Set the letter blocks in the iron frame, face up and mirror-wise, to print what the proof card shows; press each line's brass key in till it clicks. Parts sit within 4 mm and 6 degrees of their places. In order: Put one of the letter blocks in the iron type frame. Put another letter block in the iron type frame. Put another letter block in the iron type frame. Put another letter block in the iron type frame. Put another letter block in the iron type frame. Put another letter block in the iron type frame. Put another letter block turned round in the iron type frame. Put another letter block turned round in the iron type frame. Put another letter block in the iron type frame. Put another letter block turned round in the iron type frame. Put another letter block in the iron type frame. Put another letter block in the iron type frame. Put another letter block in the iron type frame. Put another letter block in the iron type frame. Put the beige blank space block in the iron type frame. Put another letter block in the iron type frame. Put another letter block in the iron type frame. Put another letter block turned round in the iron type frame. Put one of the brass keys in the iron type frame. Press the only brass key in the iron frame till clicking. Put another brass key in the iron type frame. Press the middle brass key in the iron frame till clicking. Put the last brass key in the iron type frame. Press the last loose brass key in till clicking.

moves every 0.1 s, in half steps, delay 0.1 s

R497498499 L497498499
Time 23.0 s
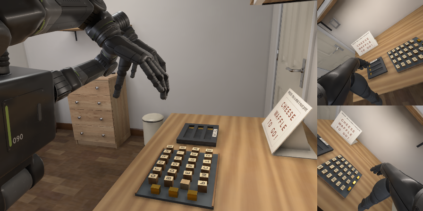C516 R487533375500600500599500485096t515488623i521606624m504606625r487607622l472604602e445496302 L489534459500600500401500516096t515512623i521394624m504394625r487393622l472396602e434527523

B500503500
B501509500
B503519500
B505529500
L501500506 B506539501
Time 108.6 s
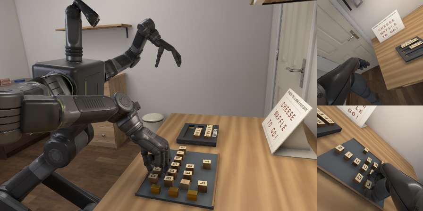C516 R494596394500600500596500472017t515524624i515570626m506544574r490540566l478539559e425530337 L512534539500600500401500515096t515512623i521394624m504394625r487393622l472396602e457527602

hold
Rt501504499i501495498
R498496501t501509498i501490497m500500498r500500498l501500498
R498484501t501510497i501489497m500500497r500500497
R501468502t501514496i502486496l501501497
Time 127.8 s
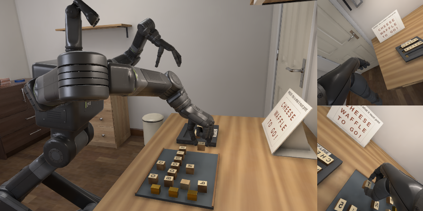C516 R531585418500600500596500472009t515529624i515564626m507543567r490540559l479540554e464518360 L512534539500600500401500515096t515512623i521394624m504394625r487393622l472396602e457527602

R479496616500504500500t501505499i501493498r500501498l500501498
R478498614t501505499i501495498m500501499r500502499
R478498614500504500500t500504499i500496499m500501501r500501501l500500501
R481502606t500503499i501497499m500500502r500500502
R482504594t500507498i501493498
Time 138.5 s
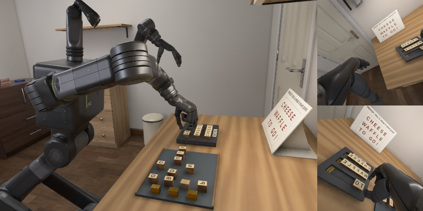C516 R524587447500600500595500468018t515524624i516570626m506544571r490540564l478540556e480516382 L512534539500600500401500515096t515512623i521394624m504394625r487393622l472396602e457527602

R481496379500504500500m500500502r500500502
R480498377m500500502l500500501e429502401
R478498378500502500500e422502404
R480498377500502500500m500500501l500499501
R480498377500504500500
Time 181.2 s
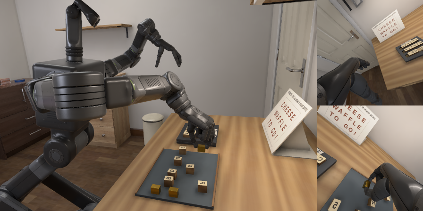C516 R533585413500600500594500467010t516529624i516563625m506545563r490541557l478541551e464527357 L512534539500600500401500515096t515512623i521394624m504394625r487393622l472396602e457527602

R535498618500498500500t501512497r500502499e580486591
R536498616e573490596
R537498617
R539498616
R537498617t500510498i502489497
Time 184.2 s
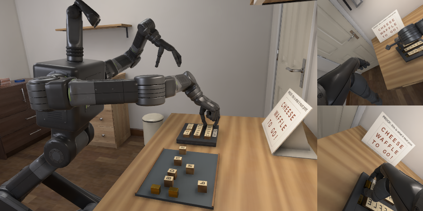C516 R554595477500600500595500468015t514526624i515566625m506545563r490543556l478542551e491539415 L512534539500600500401500515096t515512623i521394624m504394625r487393622l472396602e457527602

Rm500500501r500499501l500500501
R498494496i500501500m500499505r500498503l500498503
R498484496i500501500m500498507r500497504l500499503
R496474497i500501500m500500505r500499506l501498505
R490472502m500498504r500499504l500500503
R483480506m500499504l500500503
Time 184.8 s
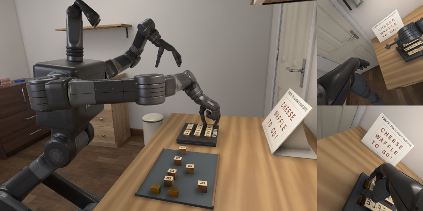C516 R554593477500600500595500468016t514525624i515569625m506544569r490540562l479540556e491538415 L512534539500600500401500515096t515512623i521394624m504394625r487393622l472396602e457527602

R473492508r500500502l500500502
R471500509t501500500r500500502
R478510506m500501502r500500502
R489516501r500500502l500500501
R496520500e499520503
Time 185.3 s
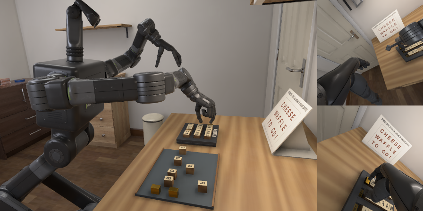C516 R549592478500600500595500468016t515525624i515569625m506543573r490540565l478540558e491537414 L512534539500600500401500515096t515512623i521394624m504394625r487393622l472396602e457527602

R497520499e499526503
R496524497l501499501e499532503
R496524497i500501501e499530503
R495524498
hold
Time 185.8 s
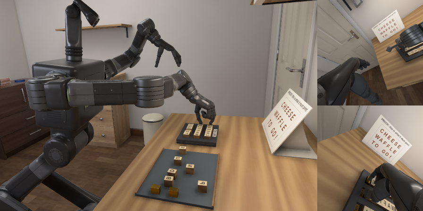C516 R550593478503600500595497468015t515525624i515568625m506543574r490540566l479539560e491541414 L512534539500600500401500515096t515512623i521394624m504394625r487393622l472396602e457526602

hold
R496510500i500502501
R494494496t500499500i500503501
R491474485i500503501
R486458465
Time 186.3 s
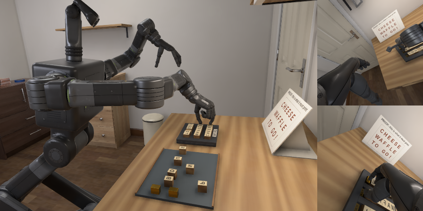C516 R549593478501600500595499468017t515525624i515570626m506543574r490540566l479539560e491540413 L512534539500600500401500515096t515512623i521394624m504394625r487393622l472396602e457527602

R473458433
R459476407i500499499
R452490388
R452496383
R452498383e462506385
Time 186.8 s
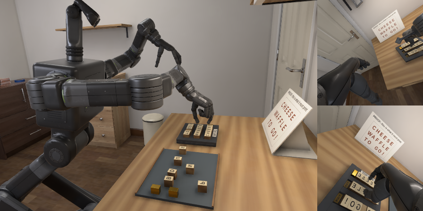C516 R542587461501600500595499468017t515524624i515570625m506543574r490540566l479539560e487537391 L512534539500600500401500515096t515512623i521394624m504394625r487393622l472396602e457526602

R452500383
R452500383
R452498383
R453498385
R452498383
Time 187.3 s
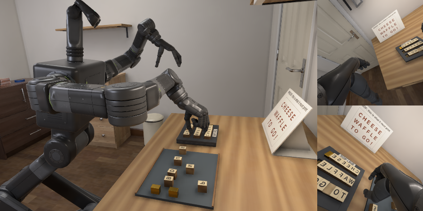C516 R531587434501600500595499468017t515524624i515570625m506543574r490540566l479539560e474538366 L512534539500600500401500515096t515512623i521394624m504394625r487393622l472396602e457527602

R451498381
R452498383
R453500385
R453500385
R453500385
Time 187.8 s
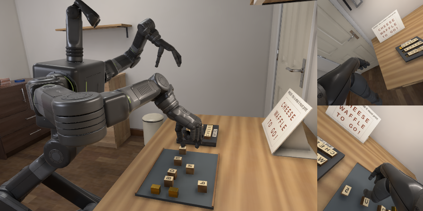C516 R520587407501600500595499468017t515524624i515570625m506543574r490540566l479539560e451538346 L512534539500600500401500515096t515512623i521394624m504394625r487393622l472396602e457527602

R451498386
R451498386
R454498387
R459502398
R465508415
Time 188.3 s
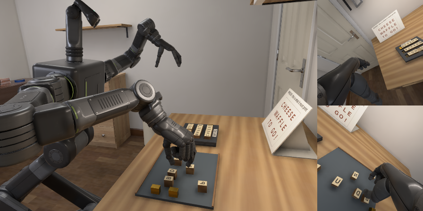C516 R510587383500600500595500468017t515524624i515570625m506543574r490540566l479539560e428539337 L512534539500600500401500515096t515512623i521394624m504394625r487393622l472396602e457527602

R476516443
R486520465
R492514484
hold
hold
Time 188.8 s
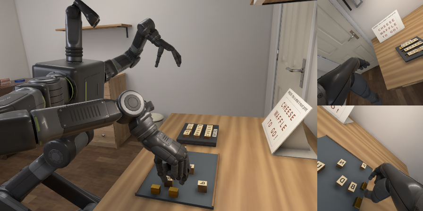C516 R505590370500600500595500468017t515524624i515570625m506543574r490540566l479539560e414540335 L512534539500600500401500515096t515512623i521394624m504394625r487393622l472396602e457527602

hold
hold
hold
R503500501
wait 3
R498514501
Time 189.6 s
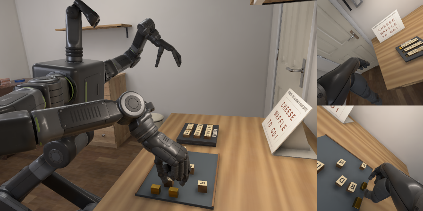C516 R505590370500600500595500468017t515524624i515570625m506543574r490540566l479539560e415540335 L512534539500600500401500515096t515512623i521394624m504394625r487393622l472396602e457527602

R498530501
R498536501
R500524500
R498512501
hold
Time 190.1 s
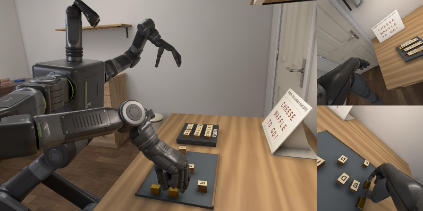C516 R505596370500600500595500468017t515524624i515570625m506543574r490540566l479539560e415541335 L512534539500600500401500515096t515512623i521394624m504394625r487393622l472396602e457527602

hold
Rt500502500i500499500
Rt500504500i500497500
hold
Rt500504500i500497500
Ri500497500
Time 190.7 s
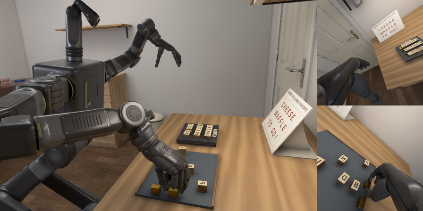C516 R505596370500600500595500468012t515528624i516567625m506543574r490540566l479539560e415541335 L512534539500600500401500515096t515512623i521394624m504394625r487393622l472396602e457527602

Ri500497500
Rt500499500i500501500
Rt501512497i501489497m500500499r500500499l500500498
Rt502524491i503477491m500500497r500500497l500500497
Rt503531488i505471488l501500497
R500496500t503528489i505473489m500500497r500500497l501500497
R500484500t503526490i505474490m500500497r500500497
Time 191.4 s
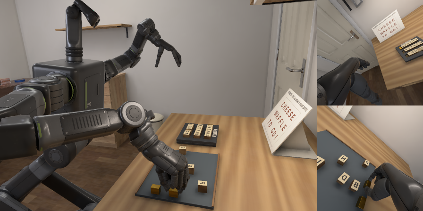C516 R505596370500600500595500468007t515532624i515564624m506543571r490540563l479539557e415541335 L512534539500600500401500515096t515512623i521394624m504394625r487393622l472396602e457527602

R501468502t502524491i504476491m500500497l500500498
R502448510t502522492i502478492m500500497r500500497l500500498
R507440525t503521492i499480492m500500497r500500497l500500498e523482502
R520450557t503518494i503482494m500500497l500501498
R531470589t503516495i503485495m500500497r499501498l500501498
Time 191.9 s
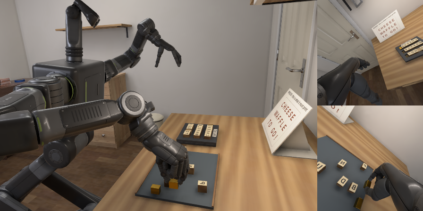C516 R506588373500600500595500468008t514531624i515564625m507544567r491540559l479539554e419538335 L512534539500600500401500515096t515512623i521394624m504394625r487393622l472396602e457527602

R539490612t502514496i502487496m500500497
R542496617t502513496i502488496m500501498r500501498l500501499
R542498617t502512496r500501499l500501499
R540498618m500501499r500501499
R540498618t502515496i502486496r500501499l500501499e618494564
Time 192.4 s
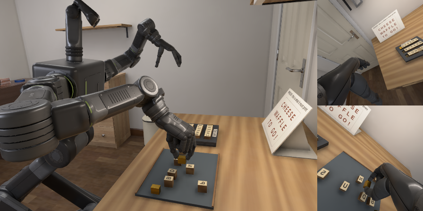C516 R515585398500600500595500468009t515531624i515565625m507544563r490541557l478541551e446538344 L512534539500600500401500515096t515512623i521394624m504394625r487393622l472396602e457527602

R540498618t502519494i503483495r500501499e614492575
R539498616t502520493i503481494r500502499e606492581
R539498616i503480493
R539496616t502518494i503481494
R539496616t501517495i503483495
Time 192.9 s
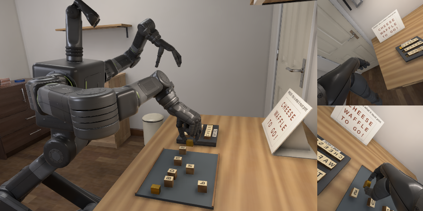C516 R525586425500600500595500468008t516532624i515565625m507545562r490543556l478542551e471537363 L512534539500600500401500515096t515512623i521394624m504394625r487393622l472396602e457527602

R537496617t501516495
R538498615t501515495i502484495
R538498615t501514496i502486496
R540498614t501513496i502487496
R539498616t501512497i502488497
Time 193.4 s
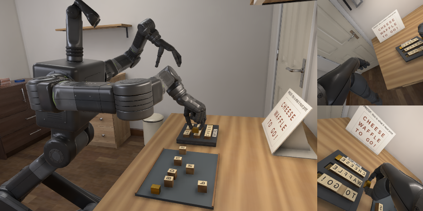C516 R535586453500600500595500468009t515531624i515565625m507545562r490543556l478542551e486537388 L512534539500600500401500515096t515512623i521394624m504394625r487393622l472396602e457527602

R538498615t501511497
R534500601i501489497
R528502584t501510497
R520508557t501509497i501490497
R510512535t501509498i501491498
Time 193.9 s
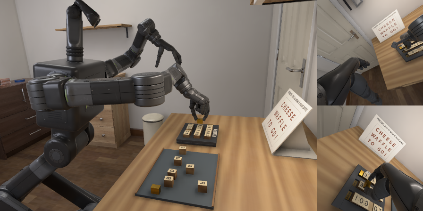C516 R543586477500600500595500468009t515531624i515565625m507545562r490543556l478542551e491537411 L512534539500600500401500515096t515512623i521394624m504394625r487393622l472396602e457527602

R505510515
R501504506502498499500t501511497i502490497
Rt501510497
Rt500508498i501491498
Ri501492498
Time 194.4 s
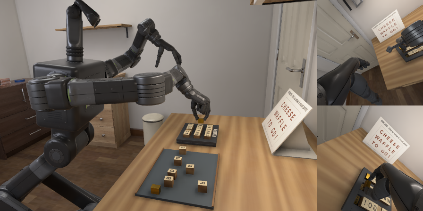C516 R544588480500600500595500469009t515531624i516565625m507545562r490543556l478542551e491538413 L512534539500600500401500515096t515512623i521394624m504394625r487393622l472396602e457527602

Rt501511497i501490497
Rt501510497
R496496495t501509497i501491497
Rt501510497
Rt501511497i502489497
